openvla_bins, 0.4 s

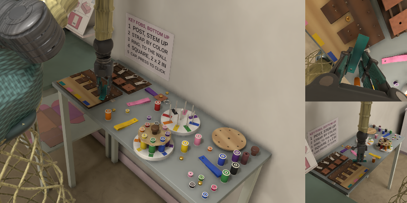R -230 -60 1515, -7 82 57, 99 10 -3, 26. Base. Camera 905, 7 -82 -57

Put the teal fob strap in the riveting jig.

95 104 150 137 34 62 58 128 128 128
